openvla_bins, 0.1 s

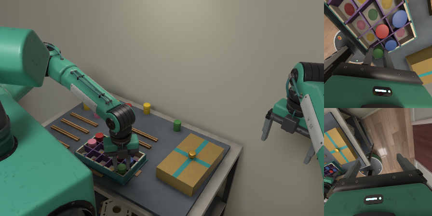R 327 103 823, -5 82 58, 72 43 -55, 110. L -139 201 1072, -5 81 58, 97 -9 23, 30. Base. Camera 858, 5 -81 -58

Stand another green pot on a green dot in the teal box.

128 128 128 128 128 128 255 128 129 128 128 128 128 100 128 128 128
